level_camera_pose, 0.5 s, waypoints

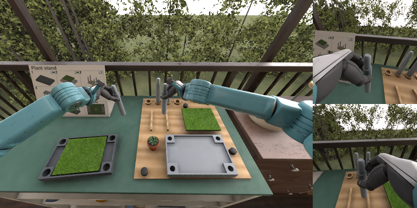R 45 366 450, -61 74 26, 39 -1 92, 22, tips 15 28 124, 23 64 125, 6 65 125. L -191 366 433, 58 74 33, 49 0 -87, 22, tips 15 -29 124, 23 -66 125, 6 -66 125. Base. Head 0 44. Camera 560, 0 69 72, 100 0 0
R511592362439574526539499592022t500500500i500500500m500500500 L452591358558574533549500413022t500500500i500500500m500500500 B500500500 E500500

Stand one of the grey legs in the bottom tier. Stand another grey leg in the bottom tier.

R507590356438575523535500594007t501512497i499495499m500494497 L446590351558575533550499413007t501489497i499506498m500505498 B499502500
